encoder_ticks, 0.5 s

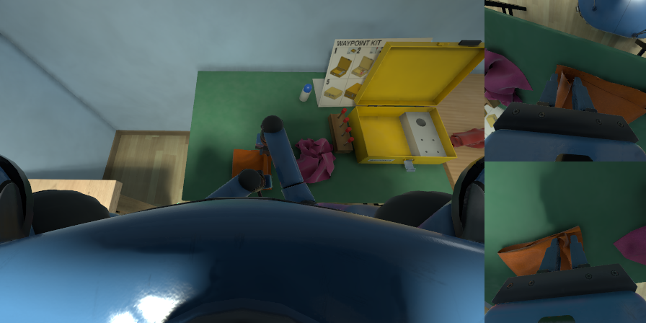R joints -17 4 96 0 -100 -154, 443 -104 33, 0 0 -100, -15 -99 0, 23. L joints -54 -10 107 3 -75 56, 293 -98 33, 19 -34 -92, -1 94 -34, 30. Torso joints 714. Base. Head 0 69. Camera 86 0 834, 36 0 -93, 0 -100 0
1853,2090,3140,2046,915,293,23,1430,1935,3269,2078,1196,2690,30,714,0,0,2048,2049,2831

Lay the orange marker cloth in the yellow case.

1855,2090,3147,2046,908,291,30,1428,1937,3274,2077,1189,2692,30,714,0,0,2048,2049,2831
